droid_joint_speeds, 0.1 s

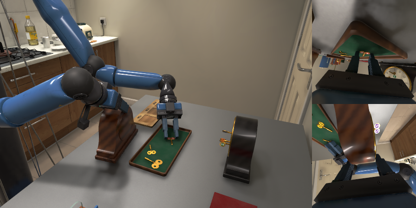R joints -17 17 98 50 -100 -65, 484 81 156, -10 76 -64, -99 -13 0, 65. L joints 15 24 63 51 -77 -83, 645 193 22, 38 -68 -63, 87 49 0, 29. Torso joints 717. Base. Camera 892 -471 493, -38 82 -44, 91 42 0

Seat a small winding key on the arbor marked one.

[0.00, -0.01, 0.01, 0.00, 0.00, 0.00, 0.39, 0.00, -0.04, 0.22, -0.01, -0.10, 0.12, 0.76, 0.000, 0.000, 0.000, 0.00]
